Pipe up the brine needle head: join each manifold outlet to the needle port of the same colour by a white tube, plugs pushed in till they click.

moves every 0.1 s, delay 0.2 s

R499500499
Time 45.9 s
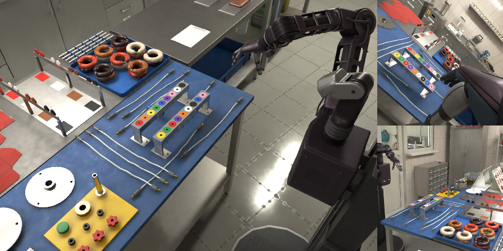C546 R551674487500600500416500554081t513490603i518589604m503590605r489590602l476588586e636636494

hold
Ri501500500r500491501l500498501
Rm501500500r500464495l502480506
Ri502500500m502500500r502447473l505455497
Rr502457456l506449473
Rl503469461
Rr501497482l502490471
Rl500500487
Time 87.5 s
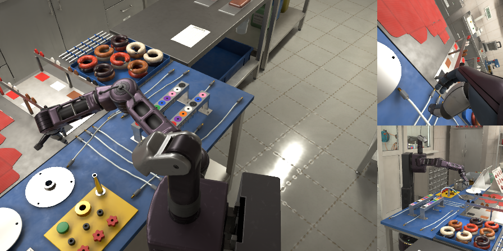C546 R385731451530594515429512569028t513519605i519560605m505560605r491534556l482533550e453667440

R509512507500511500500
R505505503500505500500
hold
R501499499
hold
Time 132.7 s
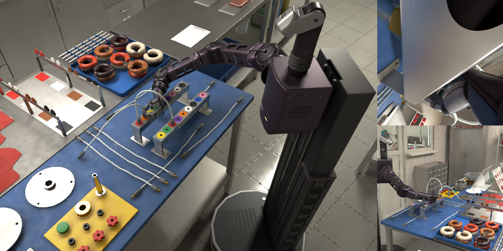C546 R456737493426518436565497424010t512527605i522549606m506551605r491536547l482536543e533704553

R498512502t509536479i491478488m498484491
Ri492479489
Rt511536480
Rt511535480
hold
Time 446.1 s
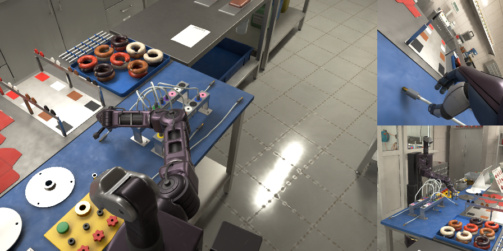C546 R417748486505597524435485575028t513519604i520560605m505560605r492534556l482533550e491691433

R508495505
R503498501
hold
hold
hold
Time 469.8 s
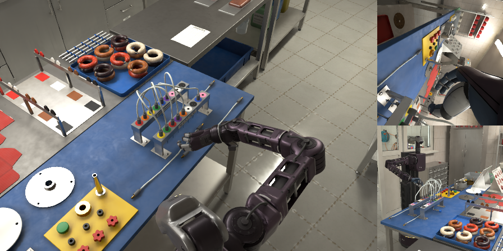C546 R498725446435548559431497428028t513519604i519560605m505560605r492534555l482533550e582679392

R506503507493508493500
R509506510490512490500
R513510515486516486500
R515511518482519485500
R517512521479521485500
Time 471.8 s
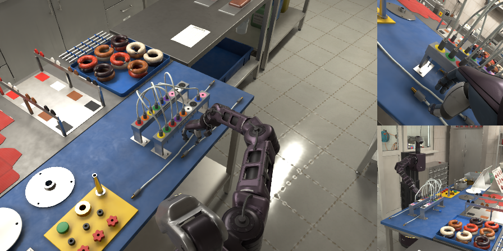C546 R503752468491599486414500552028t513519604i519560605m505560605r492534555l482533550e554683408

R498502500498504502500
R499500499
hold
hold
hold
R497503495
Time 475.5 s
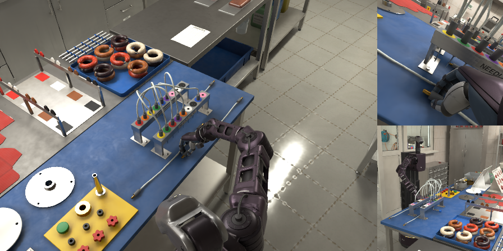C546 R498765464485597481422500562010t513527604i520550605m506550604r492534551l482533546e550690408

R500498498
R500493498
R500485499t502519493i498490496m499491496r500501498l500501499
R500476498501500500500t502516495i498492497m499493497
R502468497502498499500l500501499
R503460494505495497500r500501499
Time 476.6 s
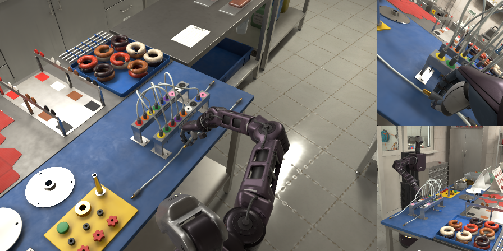C546 R500744462491599490417498555011t512527604i519550605m505551605r492536547l482535543e561677406

R517432481525480494500t503522491
R518431481526480495500
R518431481526480496500
R519431481525481498500
R519431481526481500500
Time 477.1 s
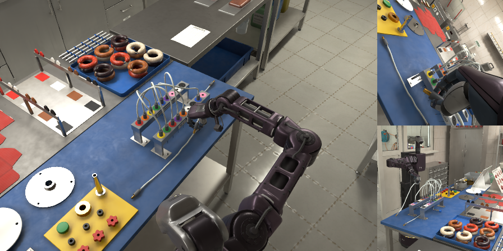C546 R508713456499597526404492526010t513527604i519550605m504550604r492536547l482535543e579675395

R519431481526481502500e514514484
R519432482525481504500e509514489
R519433483524481505500t501522491i499487495m500490495
R518436484523482507500
R518440485522484508500
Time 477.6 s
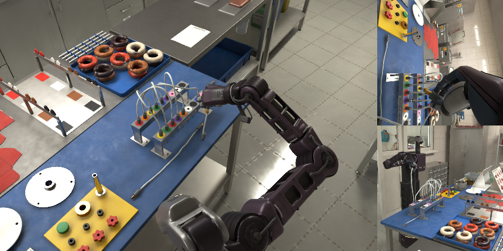C546 R517680448485578561401487492010t513527604i519550605m504550604r492536547l482535543e588681387

R515446487519486508500
R513455489515489507500
R508467492511492506500
R505478495508494505500
R502488497
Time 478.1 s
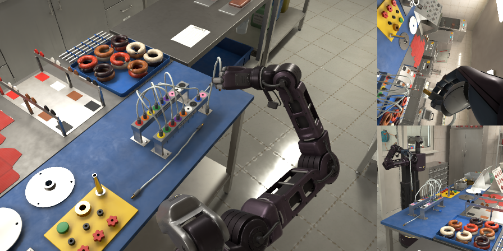C546 R525652442460551576409483463010t512527604i520550605m505550605r492536547l482535543e588681386

hold
R499498499501500500500
hold
hold
hold
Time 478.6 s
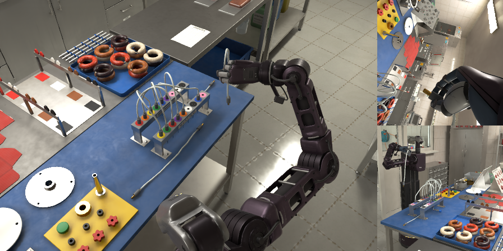C546 R526646441454544577412482457010t512527604i520550605m505550605r492536547l482535543e588681386

hold
R498500500
hold
hold
R498500499
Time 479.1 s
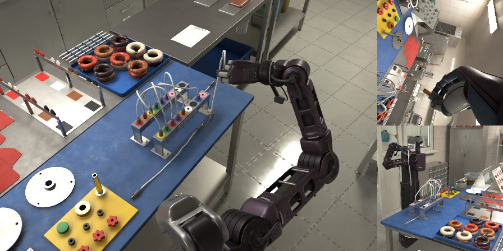C546 R526646441454543577412482457010t512527604i520550605m505550605r492536547l482535543e588681386

hold
hold
hold
hold
B500499500
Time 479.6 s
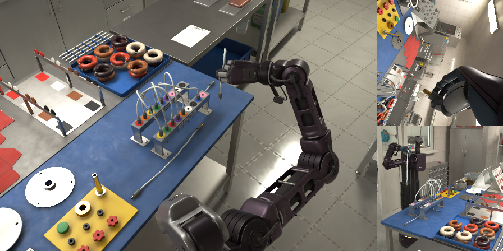C546 R526646441454543577412482457010t512527604i520550605m505550605r492536547l482535543e588681386

B499497502
B499494504
B498490506
B497486508
B496482511
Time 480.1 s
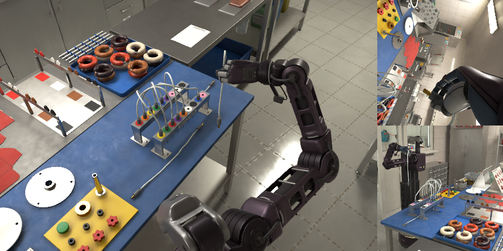C546 R526646442453543577412482456010t512527604i520550605m505550605r492536547l482535543e589681387

Rt501519492i498488495 B495479513
Rt500515495i498490496m500493497 B494476515
B493473516
Rt501516495i498491497 B493469518
B493466521
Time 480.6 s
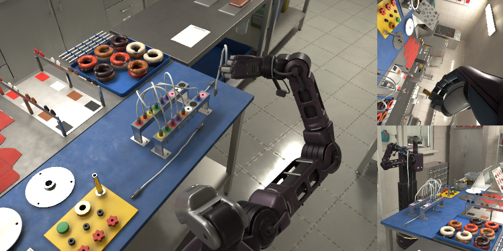C546 R529646448450543575414482453010t512527604i520549605m505550605r492536547l482535543e593681395

B492462523
B491460524
B491457526
B490454528
B490451530
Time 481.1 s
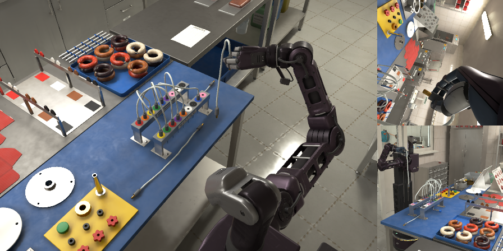C546 R532646458445543571417482447011t511526604i520549605m505550605r492536547l482535543e601681411

B489449531
B489446533
B488445533
B488443534
B488442535
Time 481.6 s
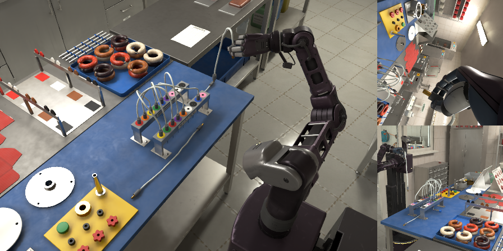C546 R536646474437543565424482438011t511526604i520549605m505550605r492536547l482535543e609681434

B488440537
Rt503516495 B487438538
B487437538
B487435539
B487434540
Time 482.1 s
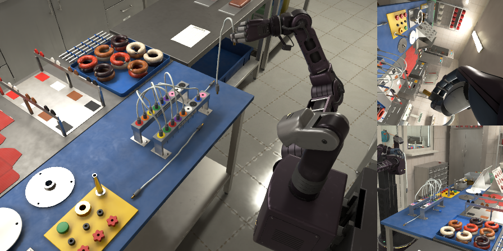C546 R538646493429543556432482429011t512526604i520549605m505550605r492536547l482535543e616681463

B487435540
B486434540
B486433541
B486433540
B487434540
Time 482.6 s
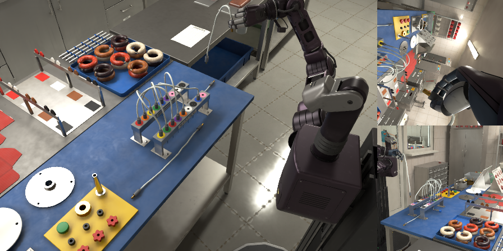C546 R538646514422543546443482420011t512526604i520549605m505550605r492536547l482535543e619681495

B487434540
B487434540
B487436538
B487437538
B487438538
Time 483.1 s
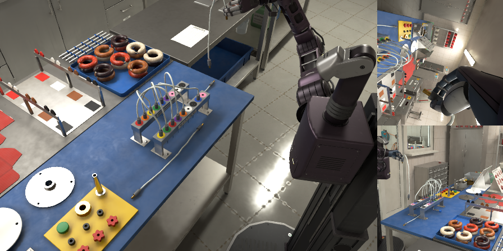C546 R535646535416543534455482412011t513526604i520549605m505550605r492536547l482535543e617681529

B487440537
B487440536
B488443534
B489445533
B489446533
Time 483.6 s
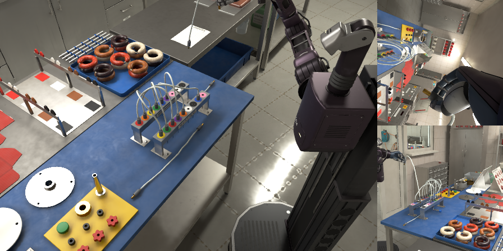C546 R529646554413543522467482407011t513526604i520549605m505550605r492536547l482535543e612681559

Rt501516495 B489448532
B489450530
B490454528
B491457526
B492460525
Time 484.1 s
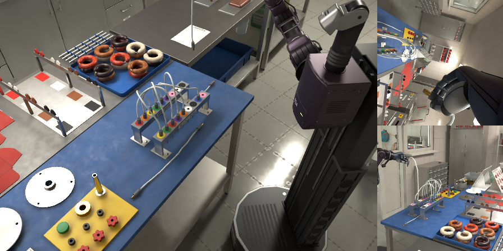C546 R522646570411543512478482404011t512526605i520549605m505550605r492536547l482535543e604681584

B492462523
B492465521
B493469519
B494472517
B494475515
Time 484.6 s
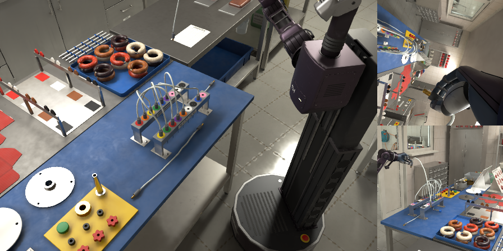C546 R515646581410543504487482403011t512526605i520549605m505550605r492536547l482535543e596681603

B495479513
B496483511
B497486508
B497489506
B498493504
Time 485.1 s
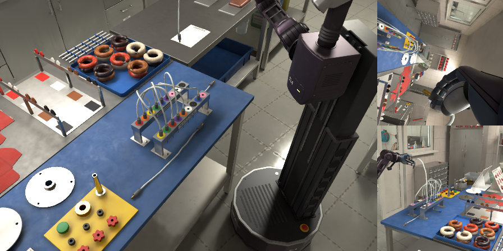C546 R511646588410543500492482402011t512526605i520549605m505550605r492536547l482535543e590681613

hold
hold
hold
hold
hold
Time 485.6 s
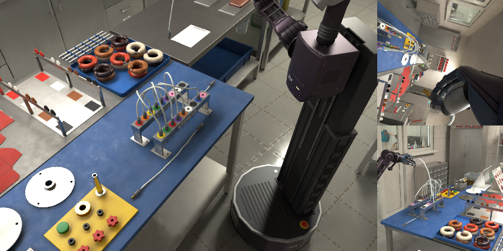C546 R510646590410543498493482402011t512526605i520549605m505550605r492536547l482535543e589681616

hold
hold
hold
hold
hold
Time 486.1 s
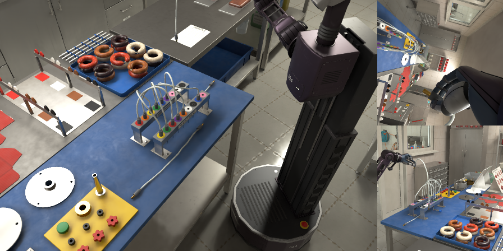C546 R510646590410543498493482402011t512526605i520549605m505550605r492536547l482535543e589681616

hold
hold
R497501495t500516494
R492502491500499499500
R484506484501498498500
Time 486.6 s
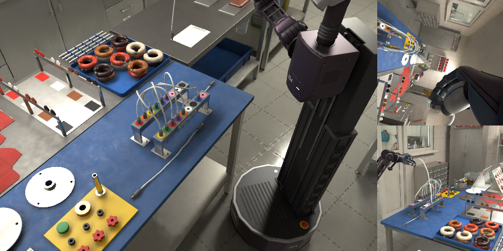C546 R510646590410543498493482402011t512526605i520549605m505550605r492536547l482535543e589681616

R477509478501498496500
R468512470501497495500
R461515463501496494500
R455517458502495494500
R452519455502495494500t502519493i498490496m500492496
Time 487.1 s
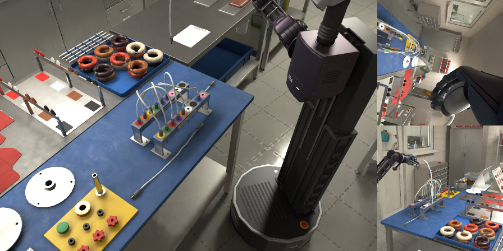C546 R502649582412547496495483402011t511526604i520549605m505550605r492536547l482535543e585676615

R451519453502495493500t502521492i498489495m500491495
R451520451502496493500t503523491i498488495m499490495e458471476
R453520449503496493500m499490495
R456519447503495494500
R461518443504495495500
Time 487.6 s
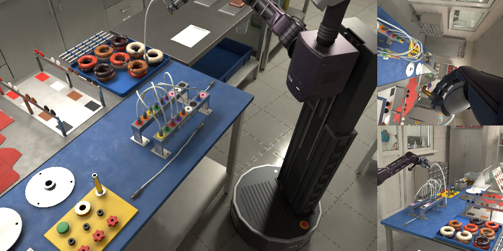C546 R479659561419558491501486401010t512527604i519549605m505550605r492536547l482535543e568664607

R464517441504495496500
R469517437504495496500
R472517435504495496500
R474517434505496497500
R476517437505496498500
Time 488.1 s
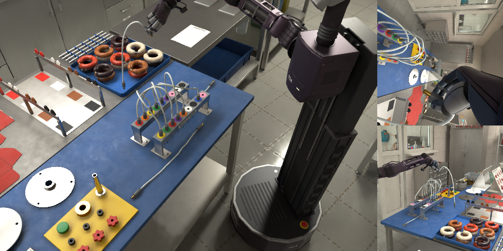C546 R460668534426566488508492401010t512527604i519549605m505550605r492536547l482535543e547655589

R479520443505496498500
R482522451504496498500
R487525462
R491527472501498501500
R496529484501499502500t502516495i499492497m500493497
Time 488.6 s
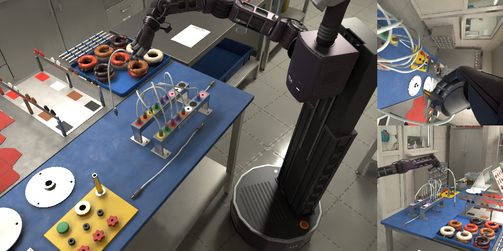C546 R449678506430571489515499401010t512527604i519549605m505550605r492536547l482535543e533656562

R498529492
R501526497500500502500
R501522499t503517494
R502514500
R502509499
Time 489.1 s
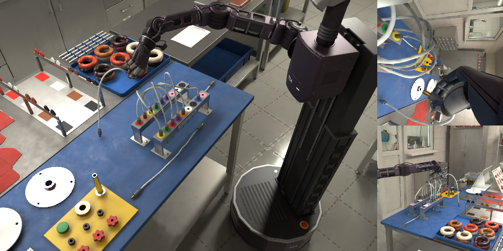C546 R446692498430570488517500401011t511526604i520549605m506550605r492536547l482535543e529663556

R502503499
hold
hold
hold
hold
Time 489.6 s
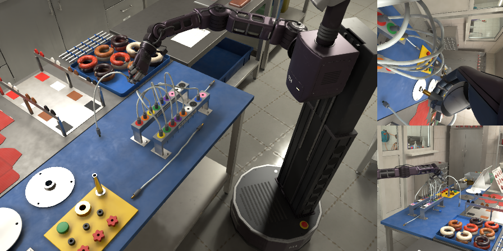C546 R446697499429569488517500401011t512526604i520549605m506550605r492536547l482535543e529665557

hold
R503498499
hold
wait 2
R503501503500498501500
R504503508500496503500
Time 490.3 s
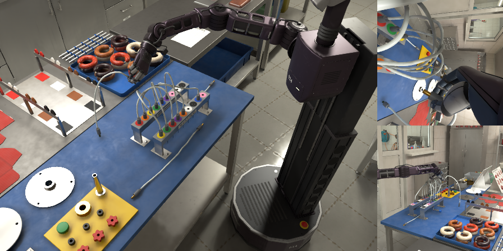C546 R446696499429569488517500401011t512526604i520549605m506550605r492536547l482535543e529665558

R506508516499493505500
R508512522498490506500
R511517532498486508500
R513520538497483510500
R515523541496482511500t504518494m499492496
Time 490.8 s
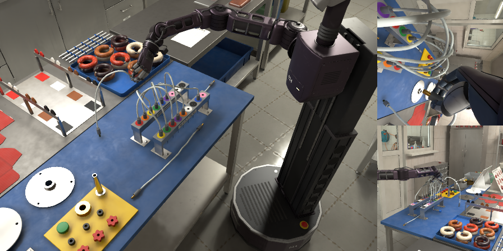C546 R448700505426565480527500404011t512526604i520549605m506550605r492536547l482535543e531669564

R517524541495482511500t504520492i498491496m499490495
R520525538494484512500t504522491i498489496
R523527536493486512500t503523491m499489495
R526529533492489512500
R528529530492491512500t502520492m499490495
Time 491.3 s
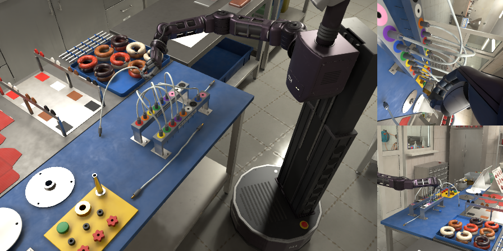C546 R455711524425548454552500415010t514527604i520550605m506550605r492536547l482535543e537683578

R529527525493493511500t501518493i498490496m499492496
R529525520494494509500t501516495i499491497m499493497
R529519511495495507500e520510518
R528514503496496505500
R527508495498498503500i498492497m499493496
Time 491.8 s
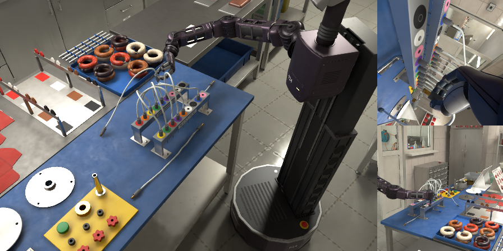C546 R468723536426529440563500422011t513526604i520549605m506550605r492536547l482535543e548695590

R526504490
R523501488
R518500489
R513500492
R508500494
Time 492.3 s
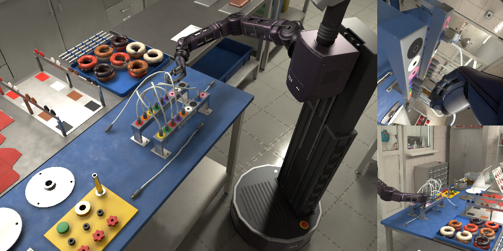C546 R480727534426525438565501424011t513526605i520549605m505550604r492536547l482535543e556695598

hold
R502500498
hold
hold
hold
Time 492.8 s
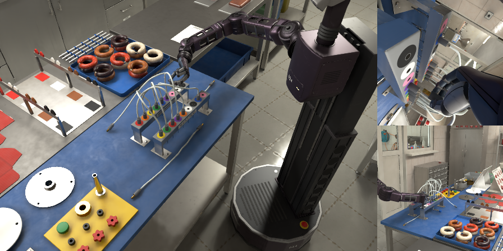C546 R483727532426525437565501424011t513526605i520549605m505550604r492536547l482535543e558695599

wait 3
R501505498499500501500
R501511497
R502517497499500502500
R502519497499500502500t500517494m499494497
R502517497
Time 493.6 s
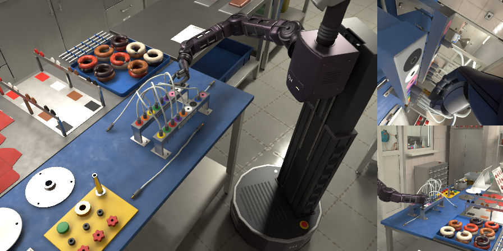C546 R483729531426524437565500424011t513526605i520549605m505550604r492536547l482535543e558696599

R501513498
R501507499
R501505499
hold
hold
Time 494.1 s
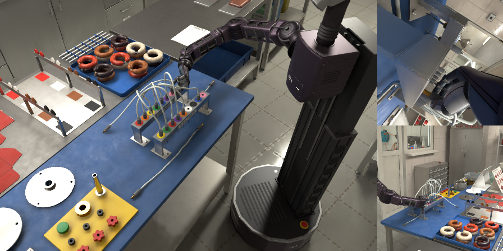C546 R483736531426522437565501424011t512526604i520549605m504550605r492536547l482535543e558700597

hold
hold
hold
R500502499t503523490i498489495m500490495
R500504499t504524490i498488495m500489495
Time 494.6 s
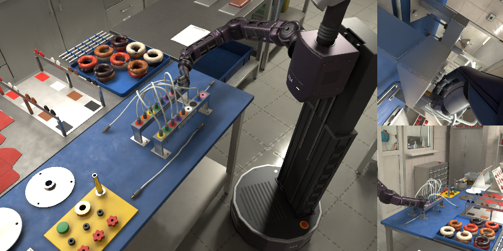C546 R483737531426522437565501424011t512527604i520549605m504550605r492536547l482535543e558701597

R500507499i497487495
R499508500t504526489m500487494
R499510500t505529486i497485493m499485492
R499510500t507532484i497483492m499484491
R499509500t507533482i497482491m499483490
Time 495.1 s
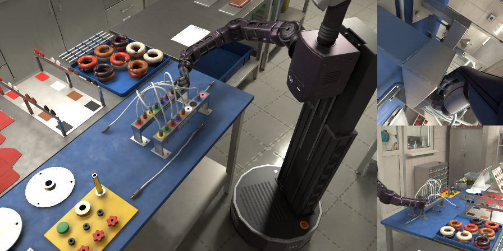C546 R483738531426521437565501424010t510528604i519549605m506551605r492536547l482535543e557702596

Rt508533482m502484491
Ri501481491
Ri496483492
R498506500
hold
